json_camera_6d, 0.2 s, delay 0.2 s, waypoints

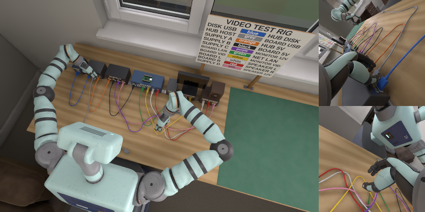R 18 108 971, 1 38 93, -74 63 -24, 30, tips 13 18 104, 20 60 105, 6 61 105. L -424 -186 1151, 6 40 91, -89 -40 23, 24, tips 13 -23 104, 20 -60 105, 6 -59 105. Base. Camera 1792, -1 -38 -93
{"right": {"position": [0.018, 0.108, 0.971], "rotation": [0.674, 0.682, -0.285, -0.739, 0.628, -0.244], "gripper": 0.030, "thumb": [0.013, 0.018, 0.104], "index": [0.020, 0.060, 0.105], "middle": [0.006, 0.061, 0.105]}, "left": {"position": [-0.424, -0.186, 1.151], "rotation": [-0.458, 0.825, -0.330, -0.887, -0.399, 0.233], "gripper": 0.024, "thumb": [0.013, -0.023, 0.104], "index": [0.020, -0.060, 0.105], "middle": [0.006, -0.059, 0.105]}, "base": [0.000, 0.000, 0.000]}

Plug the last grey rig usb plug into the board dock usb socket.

{"right": {"position": [0.018, 0.108, 0.971], "rotation": [0.674, 0.682, -0.286, -0.739, 0.628, -0.244], "gripper": 0.030, "thumb": [0.013, 0.018, 0.104], "index": [0.020, 0.060, 0.105], "middle": [0.006, 0.061, 0.105]}, "left": {"position": [-0.423, -0.168, 1.094], "rotation": [-0.271, 0.912, -0.307, -0.962, -0.248, 0.114], "gripper": 0.027, "thumb": [0.012, -0.019, 0.105], "index": [0.020, -0.059, 0.105], "middle": [0.006, -0.058, 0.105]}, "base": [-0.001, 0.000, 0.001]}
